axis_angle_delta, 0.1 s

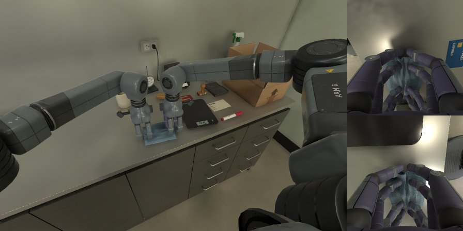R 604 -295 20, 0 0 -100, -97 23 0, 6, tips 22 -12 176, 22 13 176, -22 18 175, -22 -18 175. L 635 -160 20, 0 0 -100, 97 -23 0, 6, tips 22 12 176, 22 -14 176, -22 -17 175, -22 18 175. Camera 123 -40 595, 65 -35 -67, -48 -88 0

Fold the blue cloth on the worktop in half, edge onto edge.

right position: 0.0 0.0 -0.1; gripper: 0.0; thumb: 0.0 0.5 0.0; index: 0.0 -0.5 0.0; middle: 0.0 -0.4 0.1; ring: 0.0 0.4 0.1
left position: 0.0 0.0 -0.1; rotation: 1.00 0.01 0.00 0.1; gripper: 0.0; thumb: 0.0 -0.5 0.0; index: 0.0 0.5 0.0; middle: 0.0 0.4 0.0; ring: 0.0 -0.3 0.0
